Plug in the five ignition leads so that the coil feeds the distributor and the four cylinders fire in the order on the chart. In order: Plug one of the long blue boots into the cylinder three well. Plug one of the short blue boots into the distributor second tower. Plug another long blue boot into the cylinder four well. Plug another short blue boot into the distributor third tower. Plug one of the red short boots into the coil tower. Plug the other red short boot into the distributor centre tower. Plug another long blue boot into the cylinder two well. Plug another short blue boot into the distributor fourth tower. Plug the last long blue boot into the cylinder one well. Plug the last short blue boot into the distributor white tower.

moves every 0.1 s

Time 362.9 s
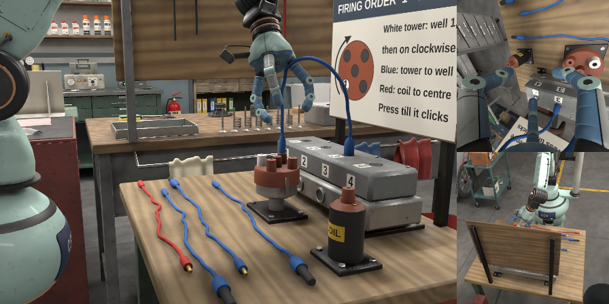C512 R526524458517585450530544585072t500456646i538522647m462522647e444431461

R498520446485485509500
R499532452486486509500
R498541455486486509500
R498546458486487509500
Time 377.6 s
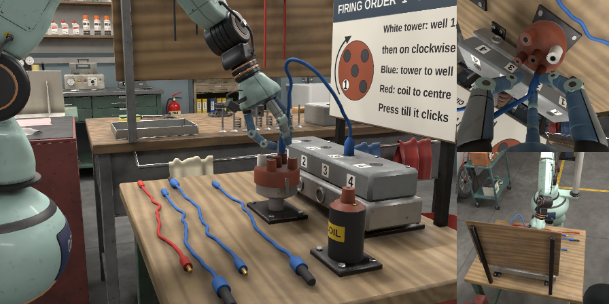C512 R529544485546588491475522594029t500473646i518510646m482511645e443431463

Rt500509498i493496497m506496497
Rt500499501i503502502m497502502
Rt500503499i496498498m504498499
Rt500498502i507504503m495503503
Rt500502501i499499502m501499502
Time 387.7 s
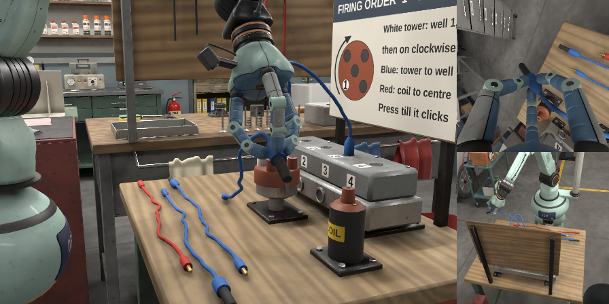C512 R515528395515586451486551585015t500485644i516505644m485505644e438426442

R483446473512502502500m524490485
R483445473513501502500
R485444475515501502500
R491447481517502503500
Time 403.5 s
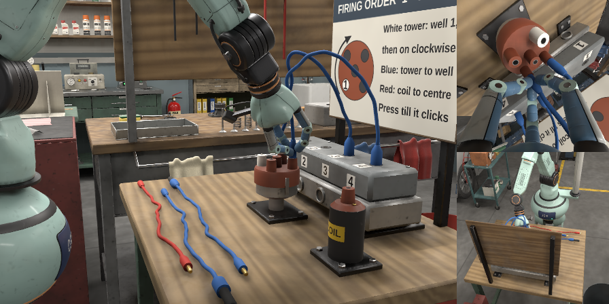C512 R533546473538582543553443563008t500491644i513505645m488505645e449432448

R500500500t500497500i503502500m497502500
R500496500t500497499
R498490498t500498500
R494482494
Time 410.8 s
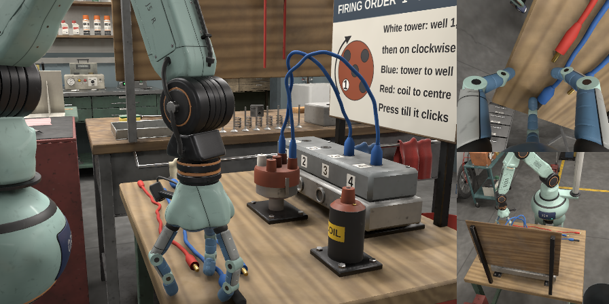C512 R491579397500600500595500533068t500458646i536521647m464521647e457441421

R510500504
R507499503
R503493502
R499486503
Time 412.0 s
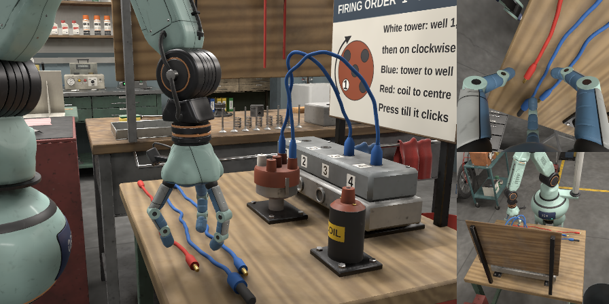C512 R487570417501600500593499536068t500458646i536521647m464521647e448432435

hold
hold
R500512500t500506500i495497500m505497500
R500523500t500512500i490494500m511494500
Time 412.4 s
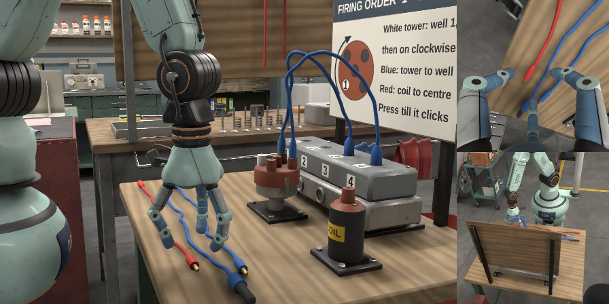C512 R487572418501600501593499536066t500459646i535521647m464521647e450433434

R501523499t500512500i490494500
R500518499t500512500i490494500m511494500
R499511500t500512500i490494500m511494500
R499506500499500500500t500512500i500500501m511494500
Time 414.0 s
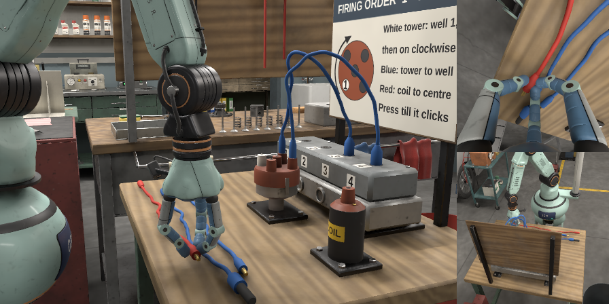C512 R487574417501600500593499536009t500484646i510508642m495508642e451434433

R500476500
R500480500i494492495m505490495
R500489500
hold
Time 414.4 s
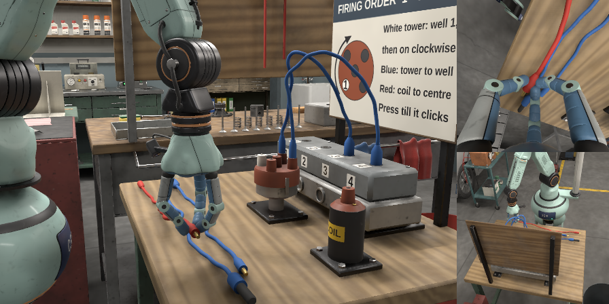C512 R487566417501600500593499536009t500484646i510508642m495508642e445430436

hold
hold
R501487496506502499500t500519489i489489492m509487492
R503473492513505497500t500521488i488488491m510486491
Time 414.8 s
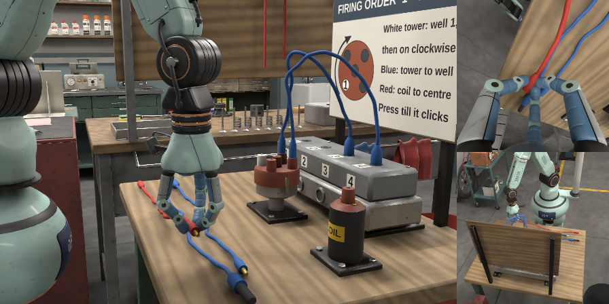C512 R487564417501600504594498534009t500484646i510508642m495508642e443429435

R504461488520508496500t500522488i487487490m512485490
R506454486526510496500i487486490
R512453487528510495500
R517459489528509496500
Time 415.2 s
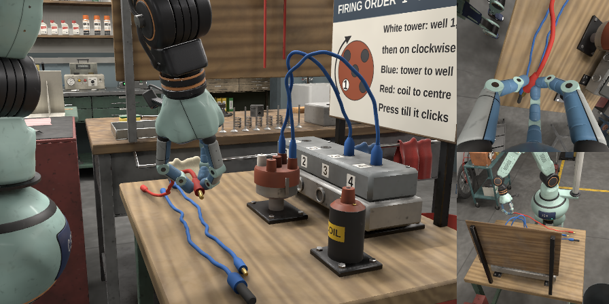C512 R490545413511592537597482518008t500484646i510507643m496508642e436427429

R525469493529509498500m510484490
R533478495530509499500
R540487498530508499500m509484491
R545494502530507499500
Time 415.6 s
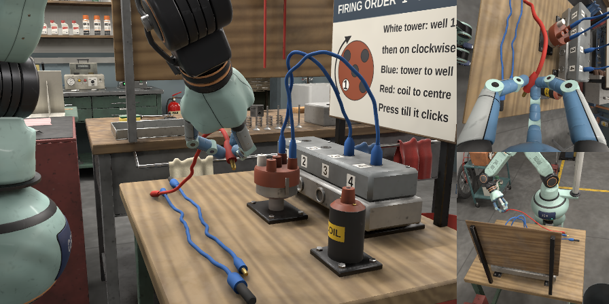C512 R504533411519569570597476496008t500484646i510507643m496508642e445435415

R550501505531506500500
R554505506531506501500t500522487m507484492
R556507507531505502500
R556507508531504502500
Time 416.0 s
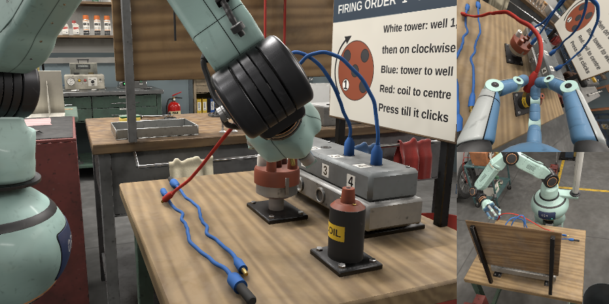C512 R524532414524538589597482481008t500484646i509507643m497507642e462456402

R555509509530503502500
R550512508528503502500i489487490m505483492
R533516507520502502500
R515519504510501501500
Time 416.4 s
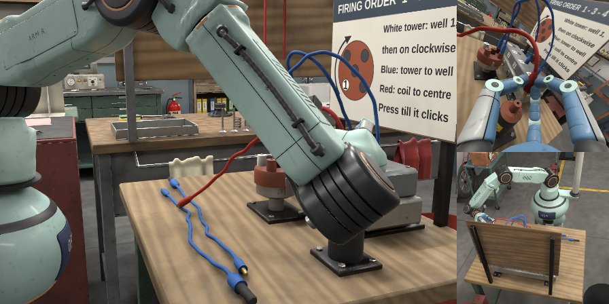C512 R547535417526499597596495474007t500484646i509506642m497507642e476483397

R505517502
R501513501t500523486i490487491m504483493
R500508501
hold
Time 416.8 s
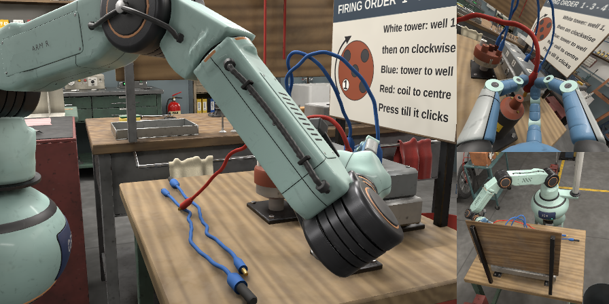C512 R548541417527496596596496473007t500484646i509506642m496507642e478489396

hold
Rt501524486i491487491m503483493
hold
Rm502482494
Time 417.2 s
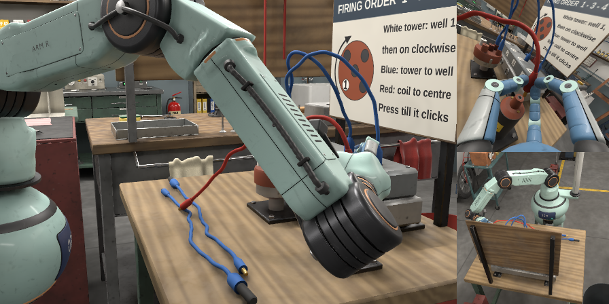C512 R548541417527496596596496473007t500484646i509507642m496507642e478489396

hold
hold
hold
Ri492486492m501482494
hold
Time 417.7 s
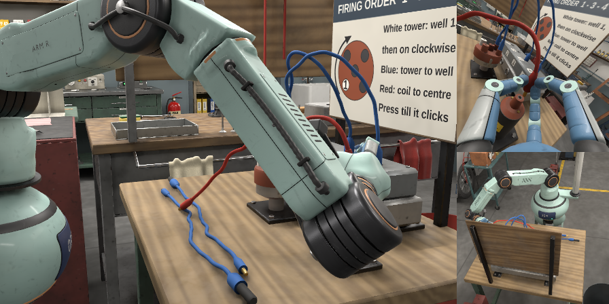C512 R548541417527496596596496473007t500484646i508507642m496507643e478489396

hold
hold
R500502501503500508500
R500504501505500514500t501533477i486482486m508478489
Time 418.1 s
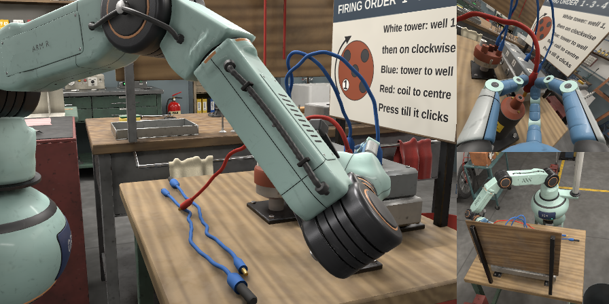C512 R548541417527495596596501473008t500484646i509507642m496507643e478489397

R500504501504500510500t501534474i484481484m509477487
R500503500t501531478m510477487
R500503500500500501500t501530479m509477487
R500503500
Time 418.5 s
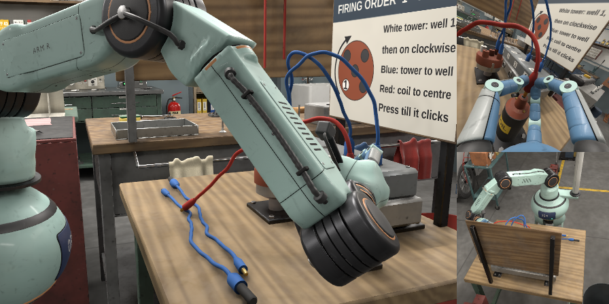C512 R548543418527494596596510473007t500485645i508507642m497508643e478490396

R500504500
R500505500
R500506500
R500507500i485481485m508476488
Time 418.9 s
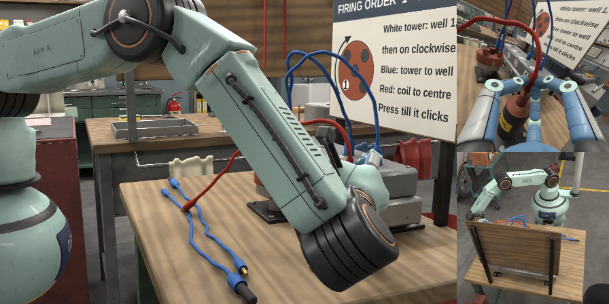C512 R548545418527495596596511473007t500485645i508507642m497508643e478492396

R501510500
R501510500
R500511500t501531479m506476488
R500512500
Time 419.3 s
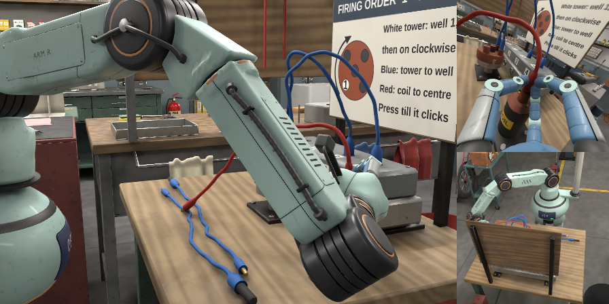C512 R548547418527494596596510473007t500484645i509506643m497507643e479494396

R500510500
R500510500t500528483i477486480m521482478
hold
R501510500
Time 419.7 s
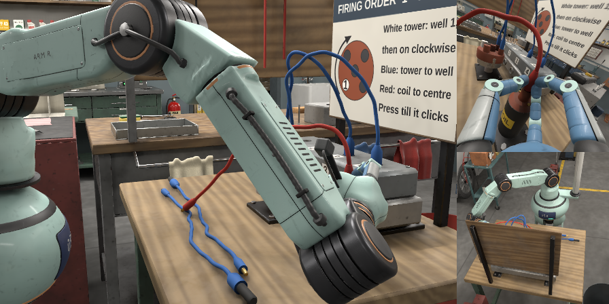C512 R548548418527494596596510473007t500484645i510507643m499508642e479495396

R501509500
hold
Rm518482479
R501506500
R501503500
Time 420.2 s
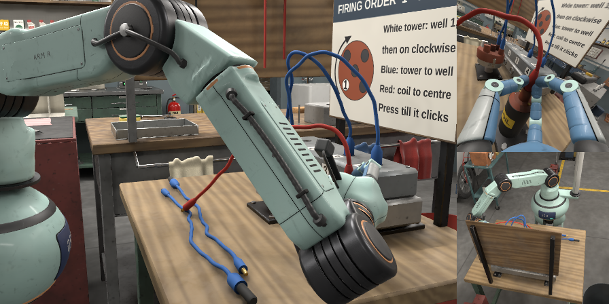C512 R548548418527494596596511474008t500485645i510507643m500508642e479495396

R501500500
R501498500
hold
hold
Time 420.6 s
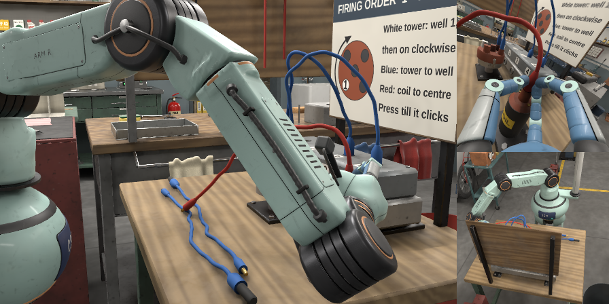C512 R548548418527495596596511473007t500485645i509508642m499509642e479494396

hold
hold
Rt500518490i484489488m514488487
R501501500t500504498i496497498m504497498
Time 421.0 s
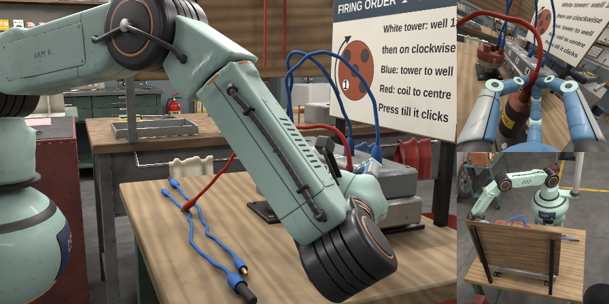C512 R548548418527495596596511473008t500485645i509508642m499509642e479494396

R501500500t500498500i501501500m499501500
R501499499t500497500i503502500m497502500
R500496496t500494500i506504501m492504501
R498494491t500480500i518510502m477510503
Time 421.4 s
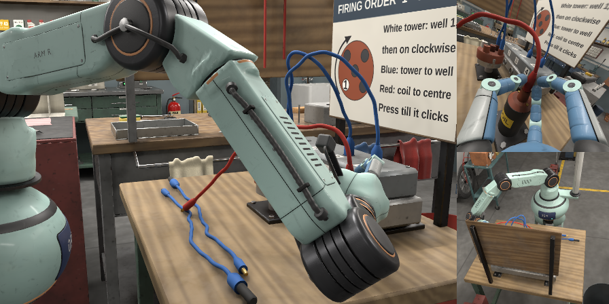C512 R548547417527495596596511473019t500479646i514510643m493512643e478494396

R494492482t500478500i519509503m474509503
R490488475499500500500t500486501i516507503m478507503
R481476477494499503500m487503501
R472464484489498507500i504502501
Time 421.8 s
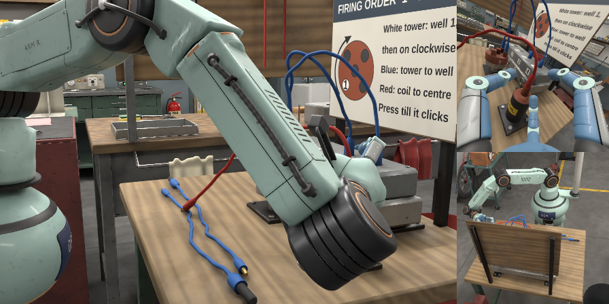C512 R542539407527501596596512473059t500461647i532519647m468519646e474488392

R463455494485498511500i502501500
R457453503482498513500
R454460516480497514500
R452469528478497515500i501500500
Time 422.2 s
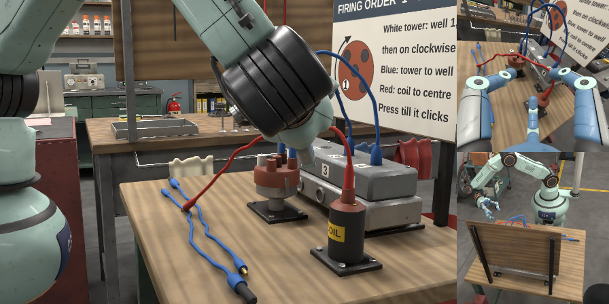C512 R526524409523527593593521470061t500461647i533519647m467520646e461456399

R452479539478497514500
R454488544480497513500
R455493547480498514500
R457497548481498514500
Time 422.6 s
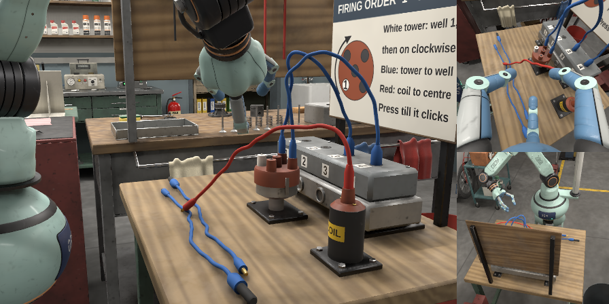C512 R503518429512561579588531463062t500461647i534519647m467520646e443432422

R459501550480499513500
R461506552479499513500
R467515552478499514500
R475527551477500514500
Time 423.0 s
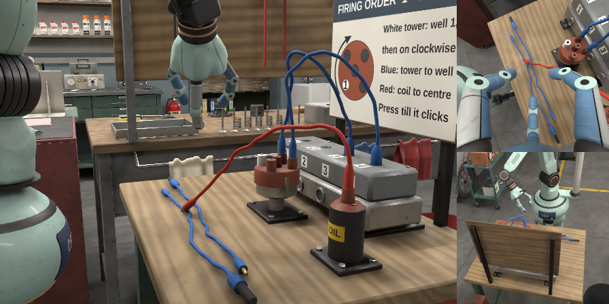C512 R487524451497583555581534453062t500461647i534519647m467520646e426422441

R487538545478500513500
R496547540480500512500
R501553537481501511500
R502553534483501509500
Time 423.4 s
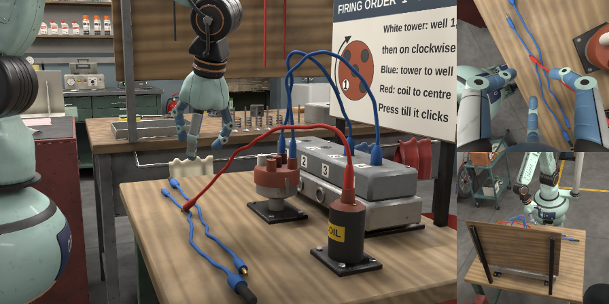C512 R485543466482594531575533443062t500461647i534519647m467520646e433424448

R499546524489501505500
R496539515494501502500
R494531508
R495522505
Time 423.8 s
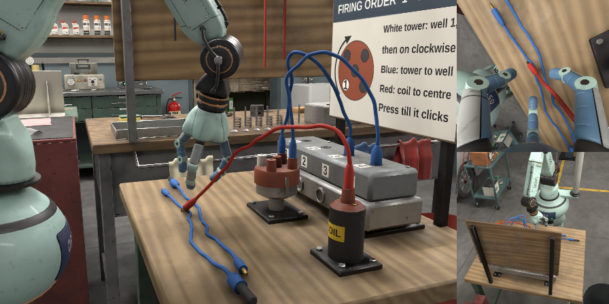C512 R483562474477595520573530439062t500461647i534519647m467520646e447431453

R497511502500500500500
hold
R500500500
hold
R499502500t500506500i495497500m504497500
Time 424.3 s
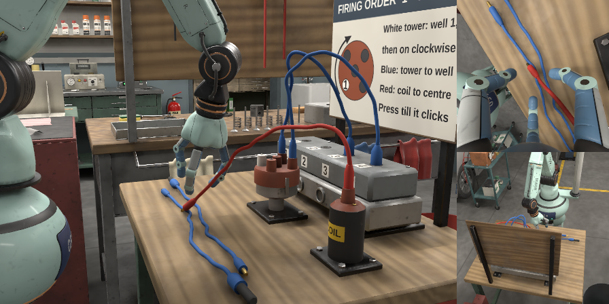C512 R483563474477595520573530439062t500461647i534519647m467520646e449433454

R497513503t500512500i489494500m510494500
R495524505t500512500
R495525505t500513500i489494500m510494500
R496519503t500513500i489494500m510494500
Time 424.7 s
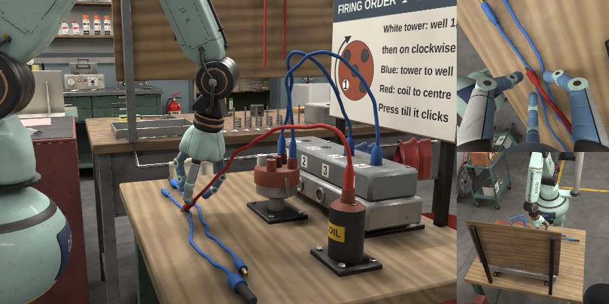C512 R481571476477595520573530439037t500475647i523513647m476514646e454436456

R497513502t500513500i489494500m510494500
R498507502t500506500i495497500m510494500
R499503501t500504500i495497500m504497500
Ri498499500m502499500
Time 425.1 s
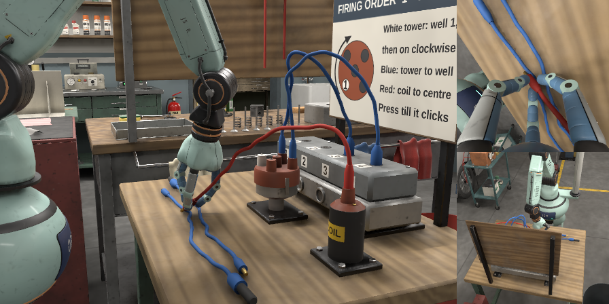C512 R480575477477595520573530439016t500485647i515508647m486508647e456438457

Rt500506497i493496496m505497497
Rt500510495i489494493m510494494
R500497500m511494493
R500493500t500507497i492495496m509495495
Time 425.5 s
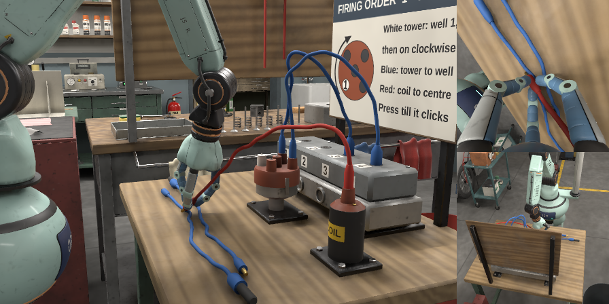C512 R480575477477595520573530439011t500488646i512507646m487507646e456438457

R500489500t500508497i491495496m510495495
R500486500t500508496i491495495
R500481500i490495495
R500477500m509495495
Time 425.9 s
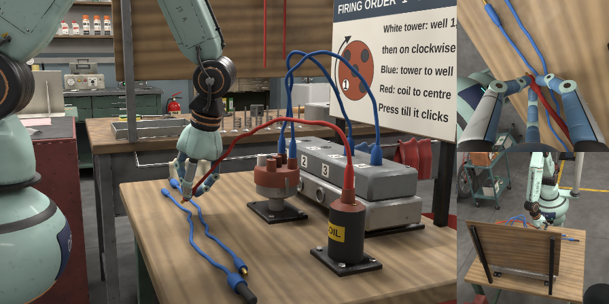C512 R480568477477595520573530439011t500488646i512507646m487507646e451434456

R500477500
R500480500
R500489500
hold
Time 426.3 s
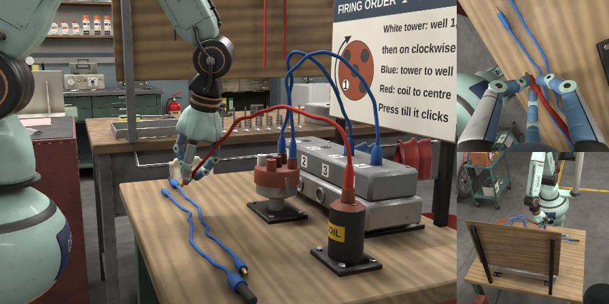C512 R480560477478595520573530439011t500488646i512507646m487507646e445430454

R501500500
hold
hold
R504497486500496496500t500509495i488494493m512493493
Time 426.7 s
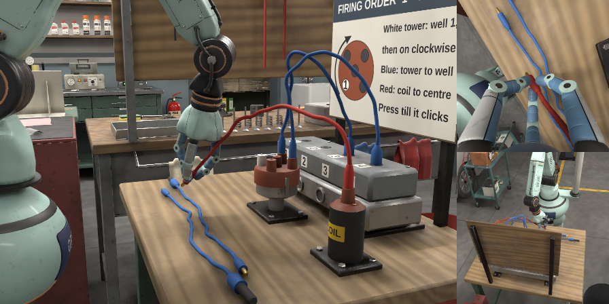C512 R480560477477595520573530439011t500488646i512507646m487507646e445430454

R510493471499490491500t500513493i484491490m516491490
R516489456498485487500i483491490m517491490
R521486450497481485500t500515491i481490488m519489488
R527482458496478482500t500517490i479489486m522488486
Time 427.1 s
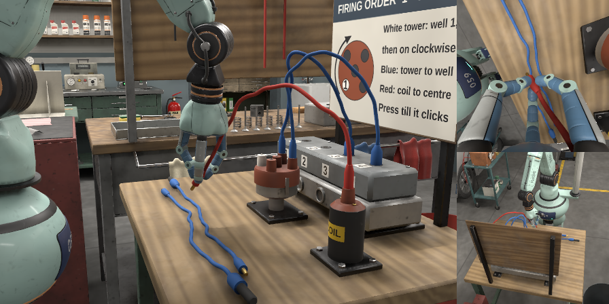C512 R487556459491599515588515456009t500489646i511506645m487507645e439427449

R531480476497477481500t500519488i477488484m524487483
R536477498498477480500
R540474516498477479500m524487484
R540473530498478480500t500518489
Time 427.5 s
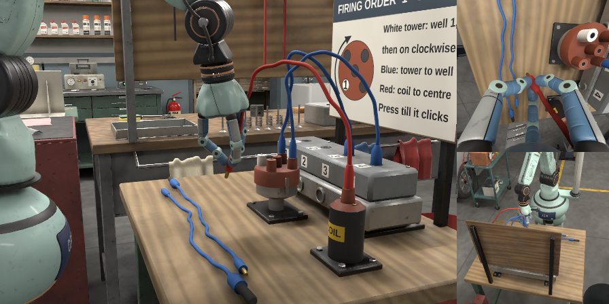C512 R503546457516598513598485488009t500490645i511506645m488507645e432424448

R540473538499479481500
R540474541499480480500
R538477540498482481500
R527491529498487486500
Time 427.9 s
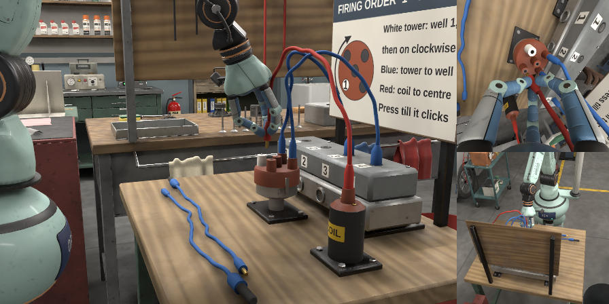C512 R521535473538591518589459518009t500490645i511506645m488507645e431424451

R515507516499493492500
R506513506
R501512501
R499507500
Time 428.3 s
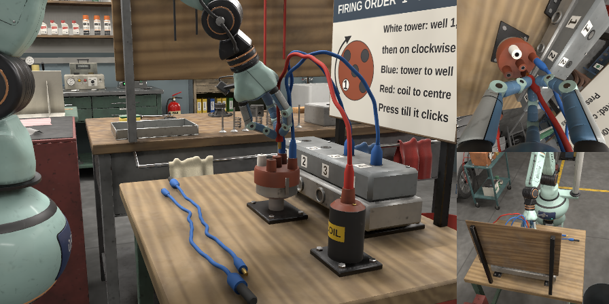C512 R525538478543588519585453524009t500490645i511506645m488507645e435426453

hold
hold
hold
R499502502499500502500t499523484i470485477m530484476
